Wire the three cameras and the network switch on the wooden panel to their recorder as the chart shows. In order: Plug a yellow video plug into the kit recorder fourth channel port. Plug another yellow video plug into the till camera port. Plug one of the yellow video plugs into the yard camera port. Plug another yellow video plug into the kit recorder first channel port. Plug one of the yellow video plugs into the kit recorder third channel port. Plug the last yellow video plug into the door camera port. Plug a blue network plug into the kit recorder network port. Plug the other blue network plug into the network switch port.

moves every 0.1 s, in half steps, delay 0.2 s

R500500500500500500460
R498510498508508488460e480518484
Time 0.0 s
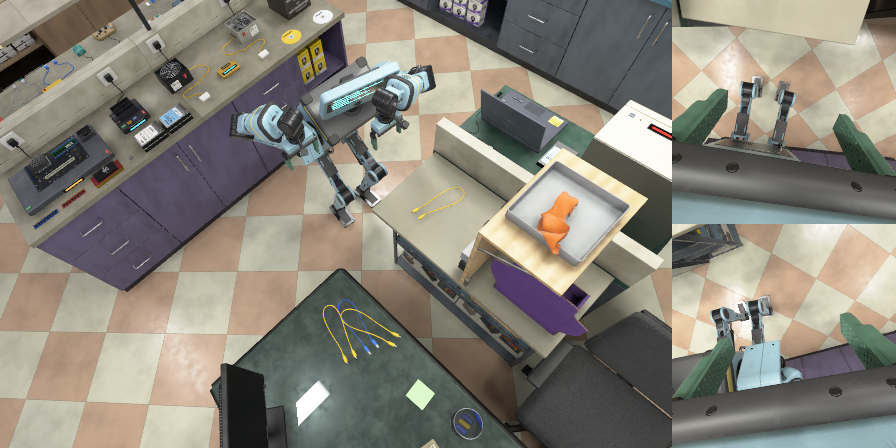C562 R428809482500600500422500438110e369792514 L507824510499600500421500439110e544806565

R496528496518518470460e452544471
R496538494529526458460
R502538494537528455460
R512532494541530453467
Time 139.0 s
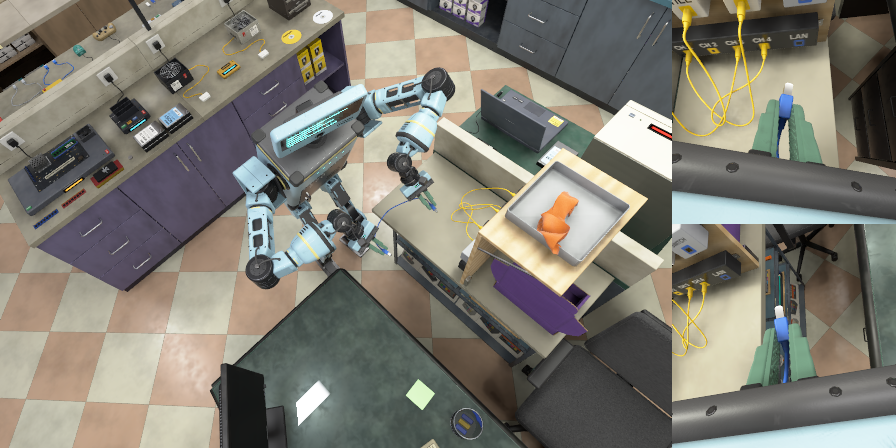C562 R500845401568570477442532425012e397812371 L547842442555572459420531448012e554778527

R573530549541504465500e532582514 L568508533531494458500e506518480
R573526547541506465500e532586522 L568506531529494460500e504516482
R571528547541506465500e534596531 L568508531531494460500
R571524545539506465500 L568504531529496458500
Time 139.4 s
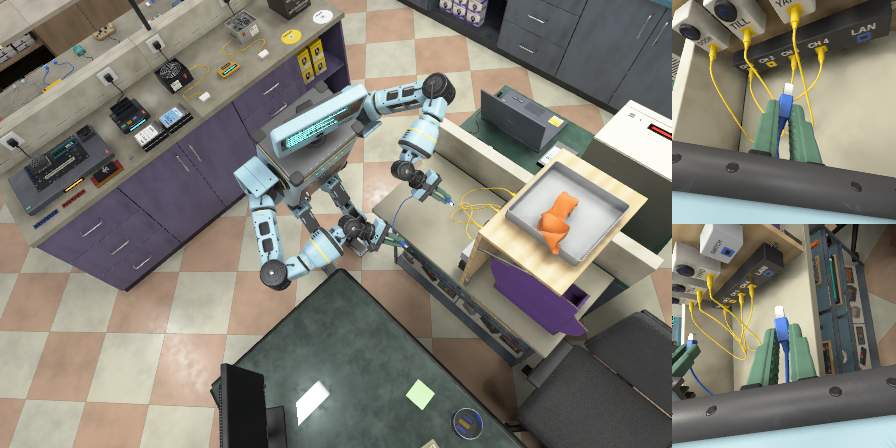C562 R516851411584554493452566442012e404826373 L562843449577559477437565457012e554779523

R569528545541504465500 L566504531531494458500
R569526545539504465500 L566502529531494460500
R569526543539506467500e531612582 L564502529529494460500e504522480
R569526539539506467500e531606594 L562502529529496460500e514540492
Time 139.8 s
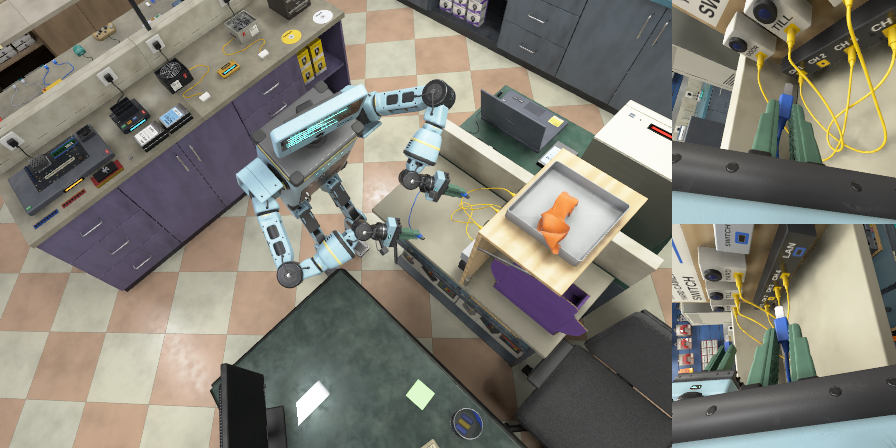C562 R532857421595532503471590468012e412848382 L577844456593537491462589473012e554781519

R566530527532506470500e531592596 L558504527527496462500e518548500
R562534509526504476500 L550504525525496466500e518548504
R558534487518502484500 L536500519518496474500e514534506
R555536467508502492500e518512524 L522500510510498484500e508522504
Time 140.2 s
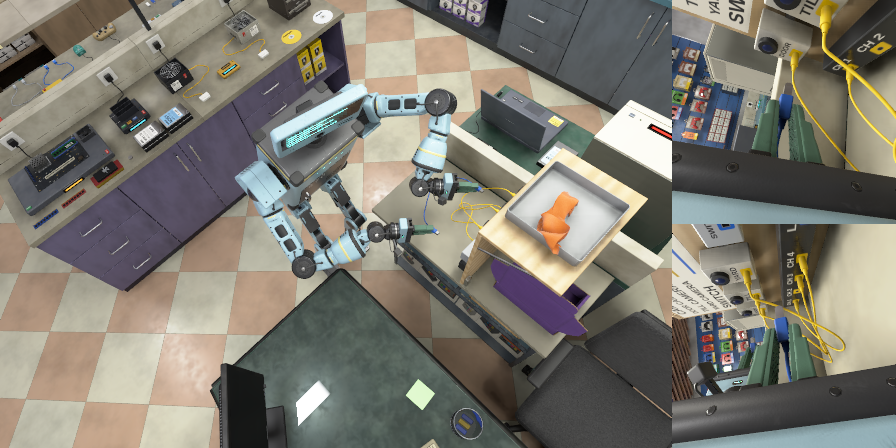C562 R547862428600508505492599494012e419870400 L590845462599510500490599492012e556789517

R551536455e536490521 L510500504506500492500
R547530453e536478515 L504498500
R541524459
R533526464
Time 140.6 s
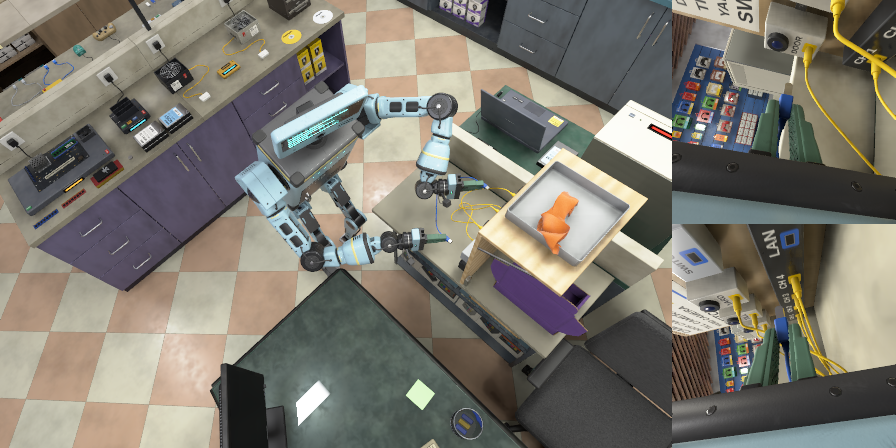C562 R559869421600502504498600500012e426874409 L594844464600499501501600500012e558794517

R522512476
R512508484
hold
R502500498
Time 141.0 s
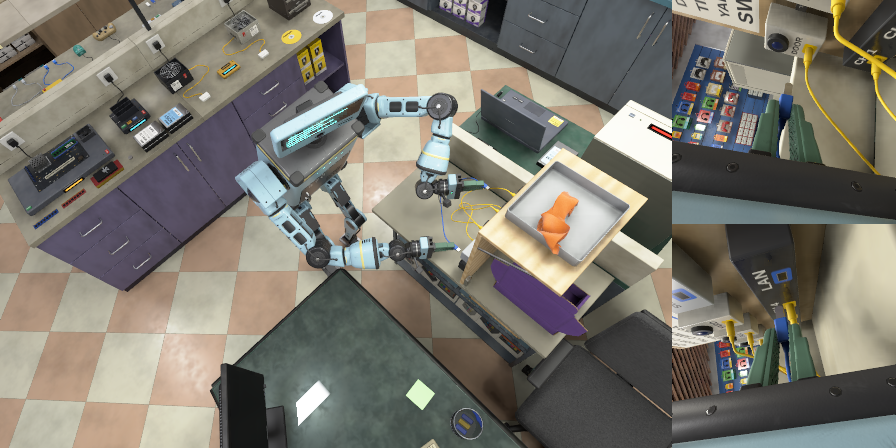C562 R565873414600502504498600500012e433869411 L595845464600500501500600500012e558793517

hold
R500500500502500500500
hold
hold
R500500500
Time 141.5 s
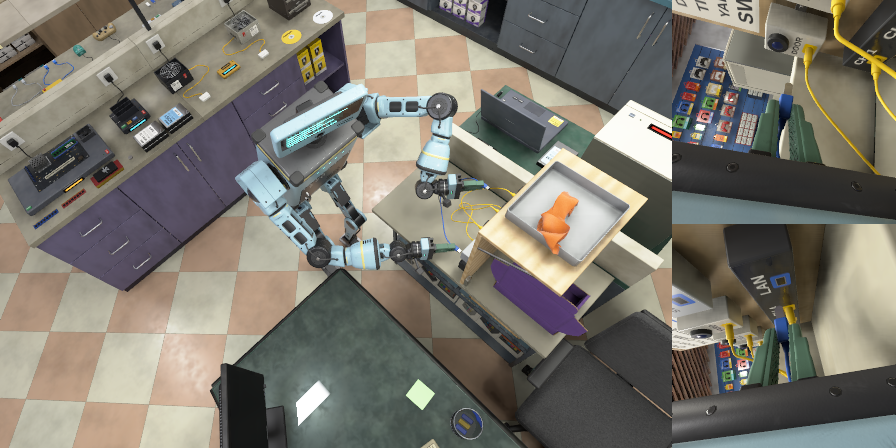C562 R566874413600502504498600500012e434868411 L594845464600500501500600500012e558793517

hold
R500500498 L500500498
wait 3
R502502496
R506504492
R508506488
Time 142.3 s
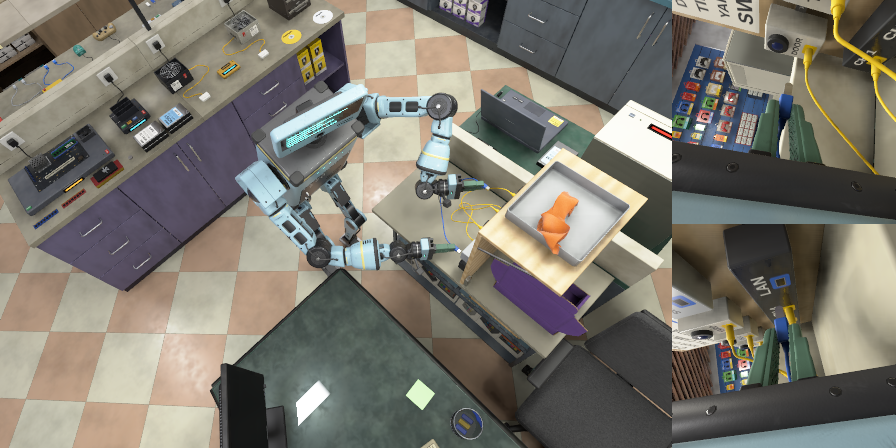C562 R566874413600502504498600501012e434868411 L594845464600500501500600500012e558794517

R510508484
R510508482
R508504486498498500500
R506502492
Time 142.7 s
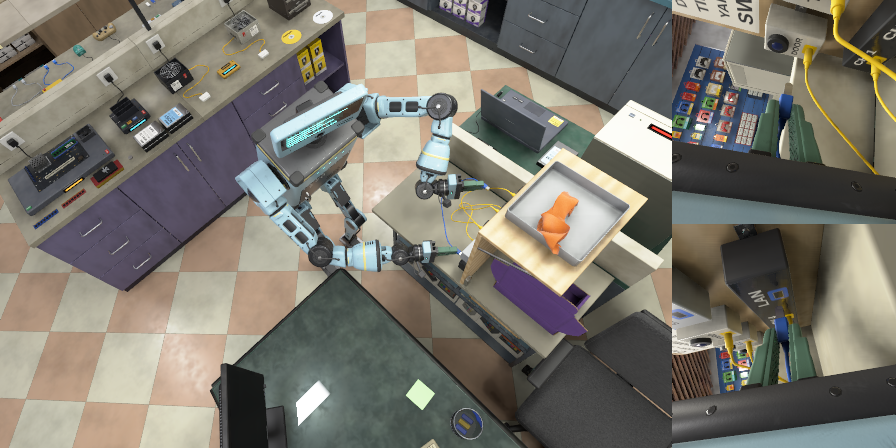C562 R568875410600502504498600501012e436867411 L594845464600500501500600500012e558794517

R504502496500500500500
R502500498
hold
hold
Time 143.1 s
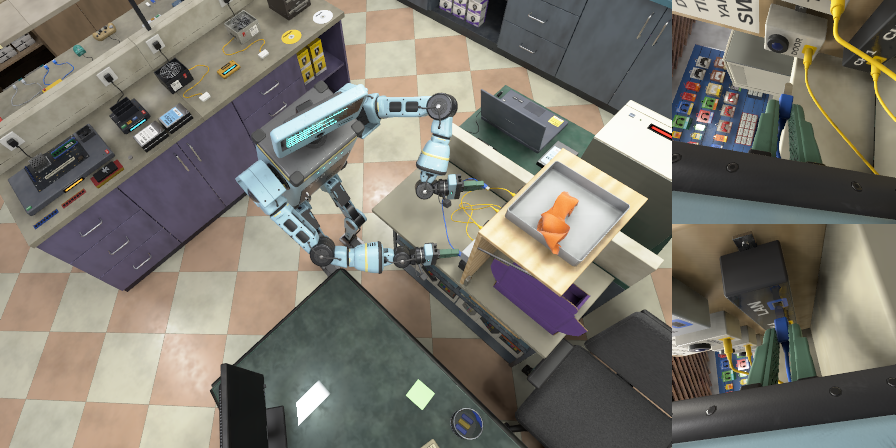C562 R569876408600502505498600500012e437865411 L594845464600500501500600500012e558794517

R500500498
R502500498
R504498496
R504498494
R506500492
R508500490
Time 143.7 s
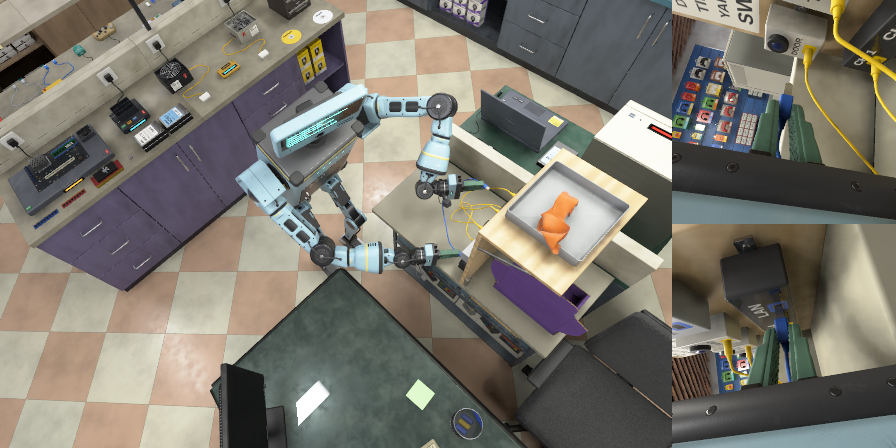C562 R569876407600502505498600500012e438864411 L594845464600500501500600500012e558794517

R510500488
R510500486 L500502500
R510500484
R512500480
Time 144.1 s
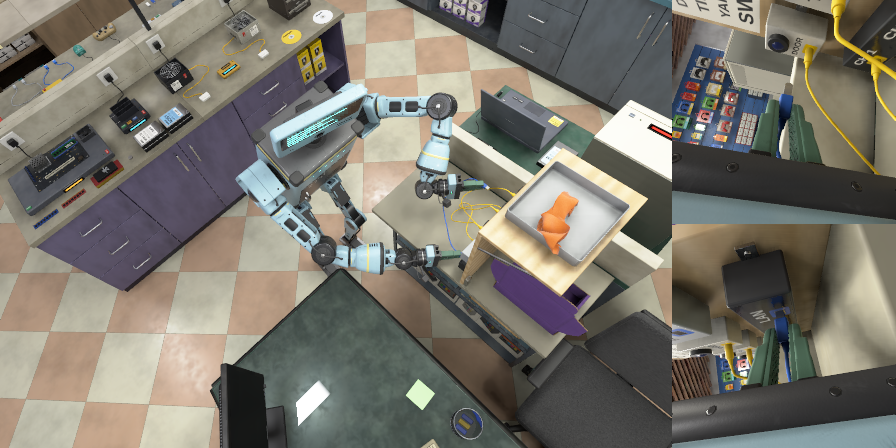C562 R571876406600502505498600500012e440862411 L594845464600500501500600500012e557794517

R512500480
R512500478
hold
hold
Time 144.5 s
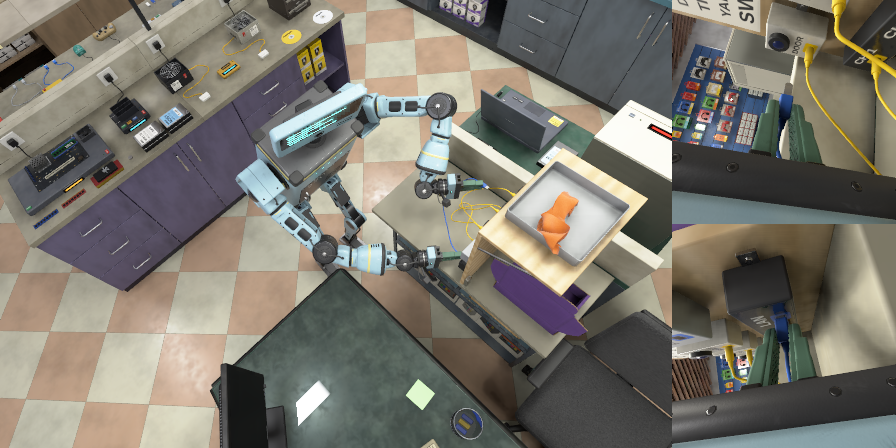C562 R572876405600501506499600500012e442861411 L594845464600500501500600500012e558794517

R508500484
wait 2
R504500492
R500500500
R498500500
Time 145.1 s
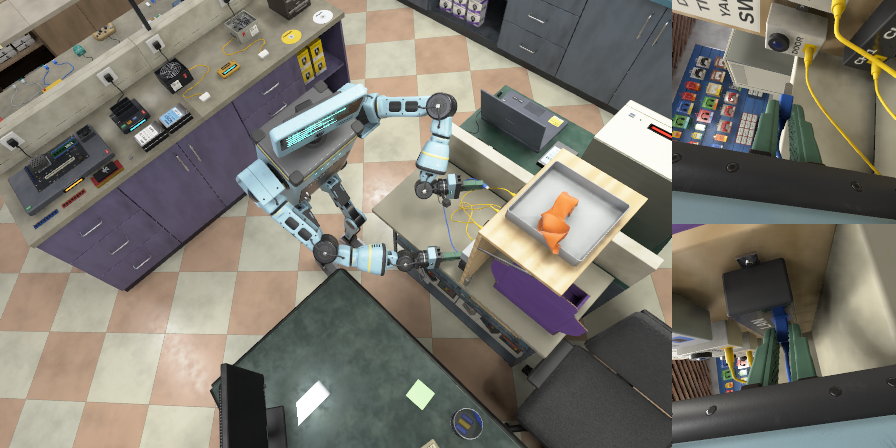C562 R572876405600502506498600500012e442861411 L594845464600500501500600500012e558794517

R498500500
hold
hold
hold
R498500500500500500522
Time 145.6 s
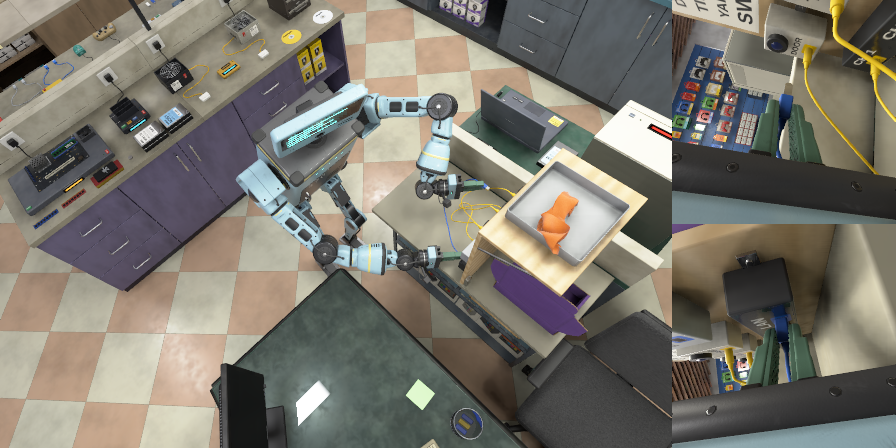C562 R572876405600502505498600500012e441862411 L594845464600500501500600500012e558794517

hold
hold
hold
R502500500
hold
